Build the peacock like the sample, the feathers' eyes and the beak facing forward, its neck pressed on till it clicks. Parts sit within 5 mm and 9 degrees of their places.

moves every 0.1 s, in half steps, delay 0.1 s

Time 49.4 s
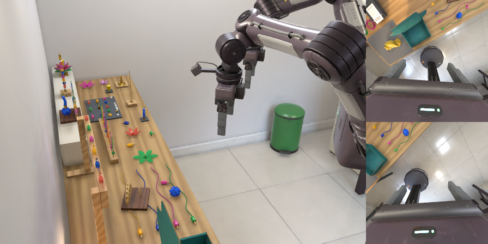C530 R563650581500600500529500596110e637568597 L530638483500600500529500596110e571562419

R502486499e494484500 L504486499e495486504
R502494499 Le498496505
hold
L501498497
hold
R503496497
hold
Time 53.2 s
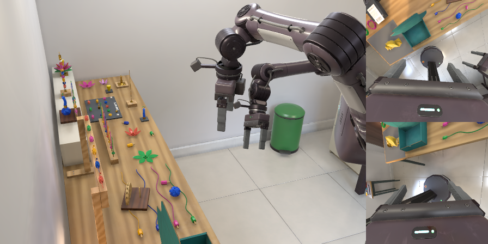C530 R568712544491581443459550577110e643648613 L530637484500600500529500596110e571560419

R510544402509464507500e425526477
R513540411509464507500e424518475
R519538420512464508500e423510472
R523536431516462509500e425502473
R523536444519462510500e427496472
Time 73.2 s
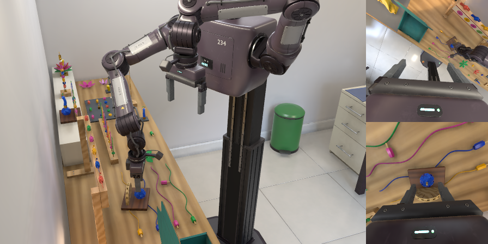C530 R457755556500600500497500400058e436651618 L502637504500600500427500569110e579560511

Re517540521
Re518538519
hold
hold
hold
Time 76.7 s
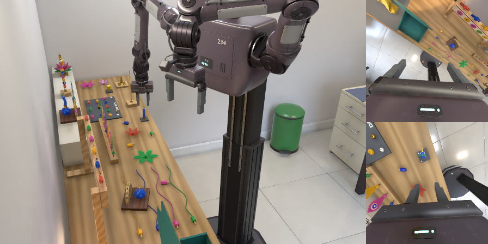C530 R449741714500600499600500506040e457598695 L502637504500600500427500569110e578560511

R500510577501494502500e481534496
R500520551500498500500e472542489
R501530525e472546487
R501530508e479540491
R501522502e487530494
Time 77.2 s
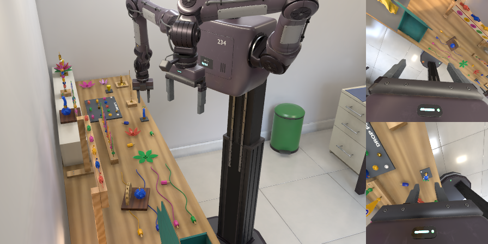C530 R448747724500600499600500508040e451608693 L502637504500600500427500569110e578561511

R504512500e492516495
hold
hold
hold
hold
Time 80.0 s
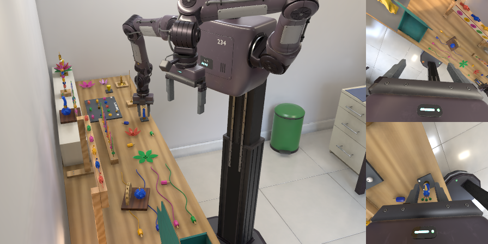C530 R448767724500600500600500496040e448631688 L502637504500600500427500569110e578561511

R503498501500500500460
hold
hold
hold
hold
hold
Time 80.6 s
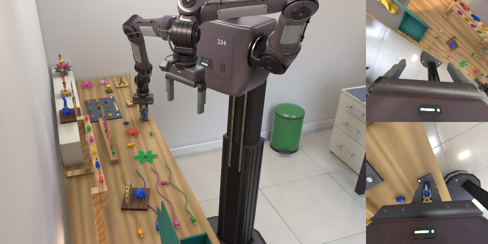C530 R448767724500600500600500496017e448631688 L502637504500600500427500569110e578561511

hold
R502486499
R502474499
R503464497
R504462488
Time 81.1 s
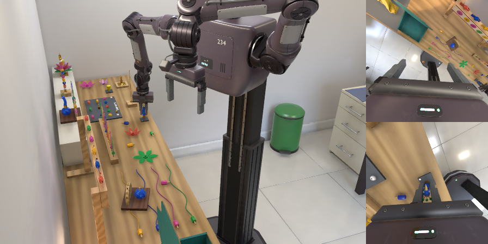C530 R448763724500600500600500496017e447625689 L502637504500600500427500569110e578561511

R505464464500502500500
R505470436500504500500
R506476410500512500500
R507480396500522500500
R508482392500528500500
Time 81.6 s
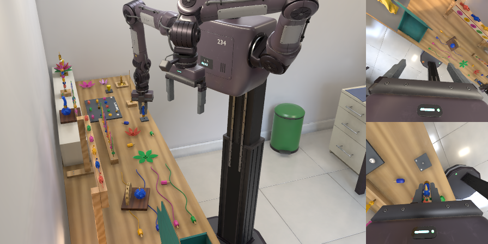C530 R449755705500600500599500486017e449611691 L502637504500600500427500569110e578561511

R508482392500532500500
R508484392500534500500
R508486392500534500500
R508488392500534500500
R510488391500534500500
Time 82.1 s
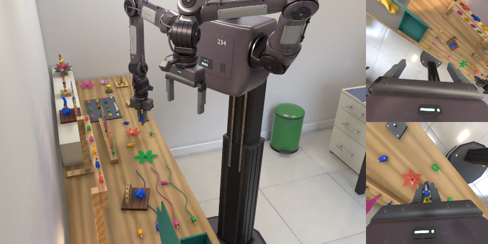C530 R450751675500600500590501456017e450608692 L502637504500600500427500569110e578561511

R510490391500534500500
R508490392498534501500
R507488390498534501500
R508488392500534500500
R508490392500536500500
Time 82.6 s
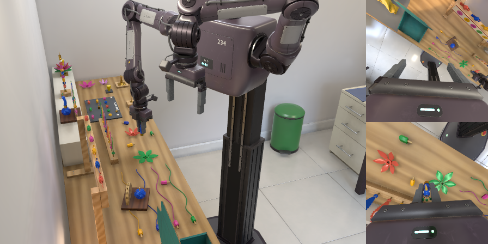C530 R452748645500600500571500430017e447617689 L502637504500600500427500569110e578561511

R508490392500536500500
R508490392500534500500
R510492391500534500500e466568440
R510492391500536500500
R508490392500534500500
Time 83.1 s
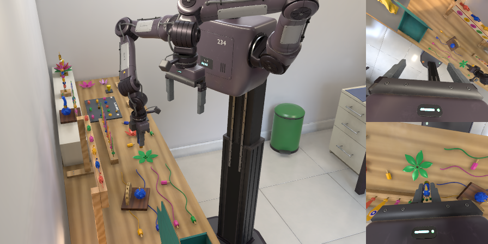C530 R453746614500600500544500410017e438635676 L502637504500600500427500569110e578560511

R509492394500534500500
R508492392501536502500
R510492391501536502500
R510492391500534500500
R509494389500532500500
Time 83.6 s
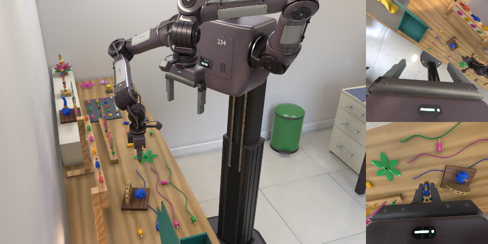C530 R455744584500600500513500401017e434651651 L502637504500600500427500569110e578560511

R508498392500528500500e499522391
R508500403500518500500e500506395
R507504412498510501500e508506409
R505512436
R505518462
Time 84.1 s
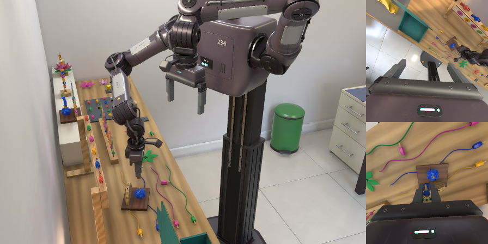C530 R456746558500600500497500400017e436655626 L503637504500600500427500569110e579560511

R504522483
R503520497
R501510502
R499502503
hold
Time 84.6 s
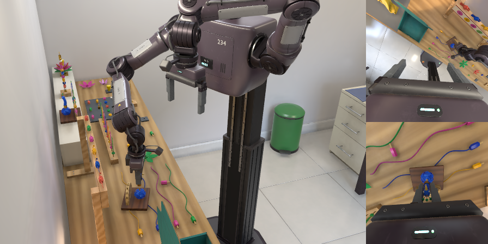C530 R457750556500600500498500400017e437656624 L502637504500600500427500569110e579560511

hold
hold
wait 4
R502502499
R504506499
R504508500
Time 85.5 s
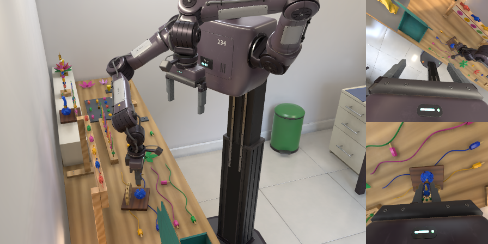C530 R457750556500600500498500400017e438657624 L502637504500600500427500569110e579560511

R503508501
R501508502
R501508502
R503506501
R503506501
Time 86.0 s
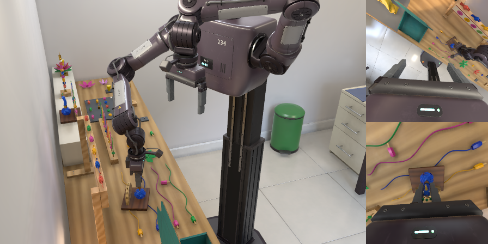C530 R457753556500600500497500400017e438658623 L503637504500600500427500569110e579560511

R503508501
R501508502
R501504502
hold
hold
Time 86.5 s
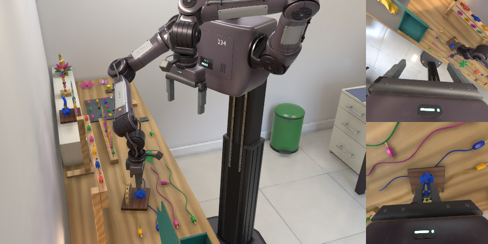C530 R457755556500600500498500400017e439658623 L502637504500600500427500569110e579560511

hold
R501502502
R501506502
R503508501
R503510501
R503514501
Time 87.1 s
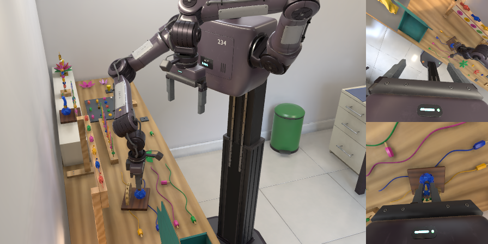C530 R457755556499600500498500400017e439658623 L503637504500600500427500569110e579560511

R501518502
R499520503
R500524504
R500528504
R500532504
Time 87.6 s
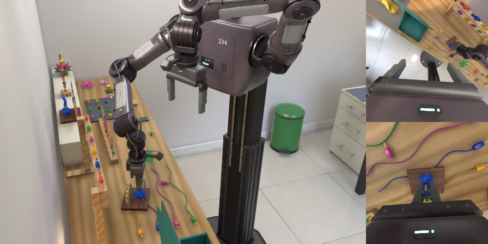C530 R457756556499600499498499400017e439659623 L503637504500600500427500569110e578560511

R498500501
R499500503
hold
hold
hold
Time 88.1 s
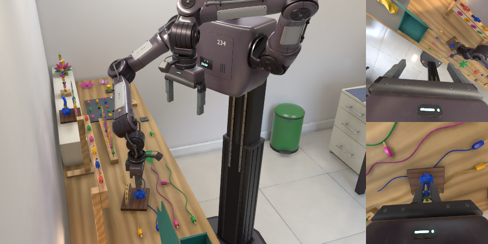C530 R457756555500600499498499400017e439659623 L502637504500600500427500569110e578560511

hold
hold
R504496505
R504492505
R501490502503500501500
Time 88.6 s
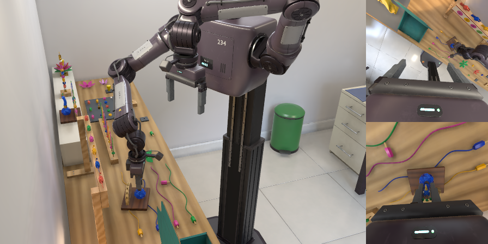C530 R457755556500600500498500400017e439659623 L502637504500600500427500569110e579560511

hold
hold
hold
R501496504500498500500
R500492506500494500500
R499490509500488500500
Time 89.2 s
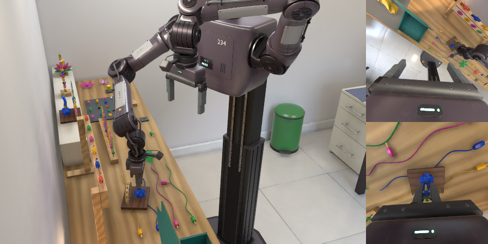C530 R457754556500600501499501400017e439658623 L503637504500600500427500569110e579560511

R498492511500484500500
R499496513498480501500
R499496515498476501500
R498500518500476500500
R499502515500478500500
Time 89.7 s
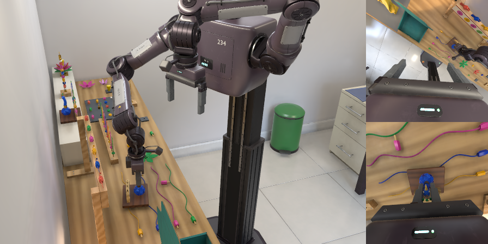C530 R456753560500600500519500402017e437656626 L502637504500600500427500569110e579560511

R498504511500482500500
R497506510500486500500
R498506507500490500500
R502506506500494500523
hold
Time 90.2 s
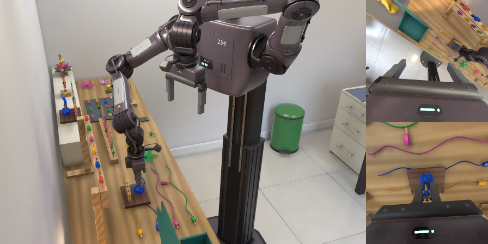C530 R455755562500600500531500405017e436656628 L502637504500600500427500569110e579560511

R501500502
R501500502
L503500501
hold
hold
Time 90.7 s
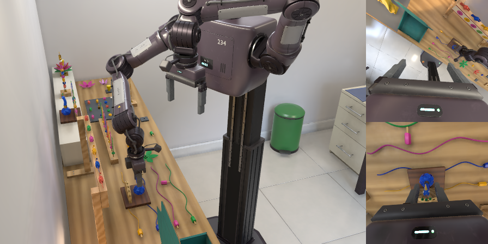C530 R455756562500600500531500405040e436656628 L503637504500600500427500569110e579560511

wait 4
R501498502
hold
hold
hold
R503486501
R503470503
R501446502
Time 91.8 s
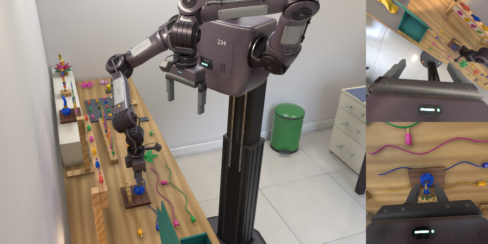C530 R455753562500600500531500405040e436655628 L502637504500600500427500569110e579560511

R501428504501500502486
R501422504e478454498
R496426512500498500500e473438497
R485434538502494499500e472428517
R473444564504486500500e473422536
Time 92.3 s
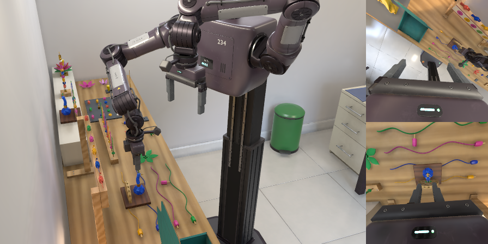C530 R454733566499600500533501406026e429641631 L503637504500600500427500569110e579560511

R468458579509476501500e479424540
R466470586511470502500e489442543
R464480585511466502500e496462551
R464486585513466501500e499466548
R465488582513466501500e502468544
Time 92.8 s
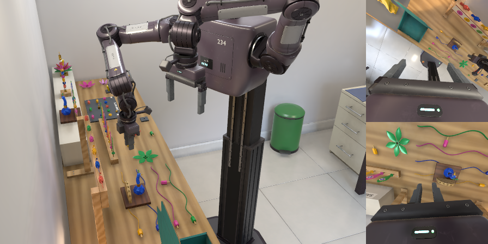C530 R444725589496600509558510419026e426626646 L502637504500600500427500569110e579560511

R465490582513466499500e507476547
R466492584515466499500
R464494585515466499500
R466496584514466497500
R465496582514466497500
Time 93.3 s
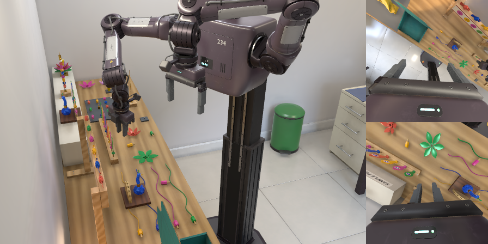C530 R432724614493598521583517447026e430621662 L502637504500600500427500569110e579560511

R465498582514466497500
R465500582514466497500
R466502584514468497500
R466504584515468494500
R465504582515466494500
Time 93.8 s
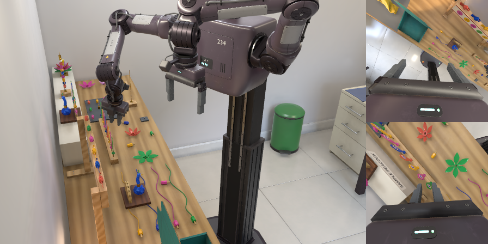C530 R422725637489595531596518477026e437621676 L502637504500600500427500569110e579560511

R465506582515466494500
R465508582516468492500
R467510581516468492500
R466512579516468492500
R467514581516468492500
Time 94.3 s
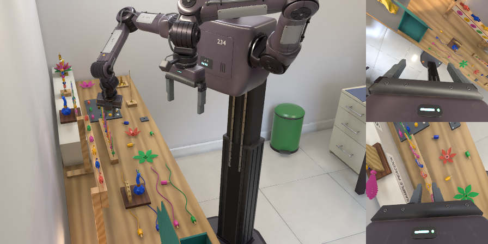C530 R412728659486590541599511510026e443621685 L502637504500600500427500569110e579560511

R466518584515470490500
R466524584515472490500
R467534581512478493500
R469542576507486495500
R478548560504492499500
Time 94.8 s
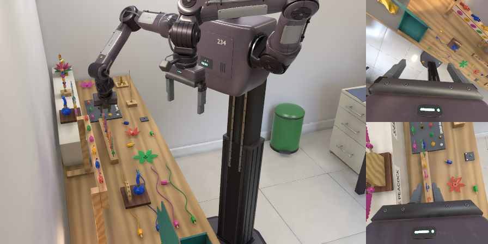C530 R402738682484587547595502530026e445621687 L502637504500600500427500569110e579560511

R486552542
R490550530
R494544524
R498534518
R499522513
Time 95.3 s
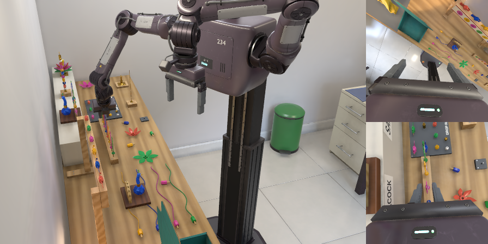C530 R399750689483586548595502531026e440625681 L502637504500600500427500569110e579560511

R500508506
hold
hold
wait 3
R503498501500500500474
hold
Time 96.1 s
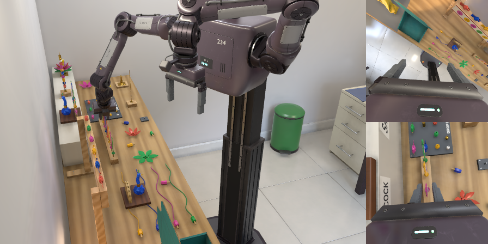C530 R399751689483586547595502531026e440625681 L502637504500600500427500569110e579560511

hold
hold
hold
hold
hold
hold
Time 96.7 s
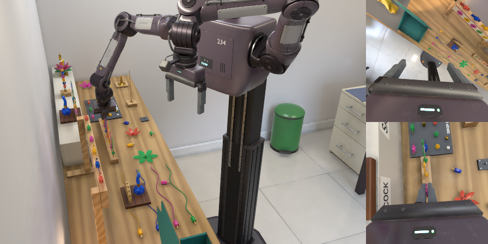C530 R399751689483586547595502531004e440625681 L502637504500600500427500569110e579560511

R502492499
R504480499
R504470500
R504462500
R512456498
R530454495497500499500
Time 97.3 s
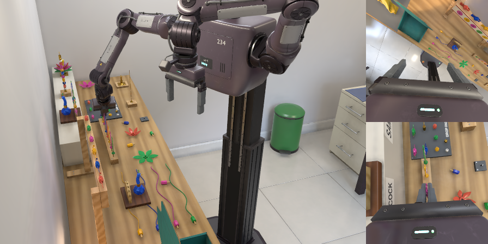C530 R400743689483587547595502531004e444622687 L502637504500600500427500569110e579560511

R554460486490500497500
R579472472483500494500
R593484458473500491500
R595494446468500489500
R589502436466500489500
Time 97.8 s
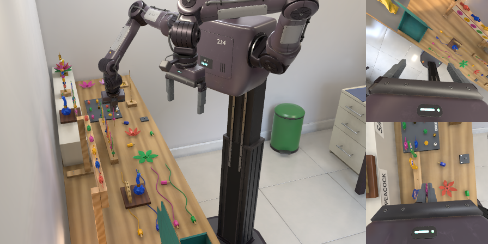C530 R418736682488594533595502531004e459615699 L502637504500600500427500569110e579560511

R582506424465500488500e531494520
R571510413465500488500e520502512
R557514403466500489500
R545514399465500488500e480502488
R530514394463500488500e466506479
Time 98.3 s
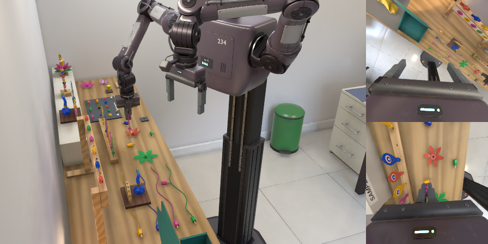C530 R438740656499600498595501530004e462614701 L502637504500600500427500569110e578560511

R516516391463500488500
R503516392466500489500
R493516391466500489500
R486516392466500489500
R483516393465500488500
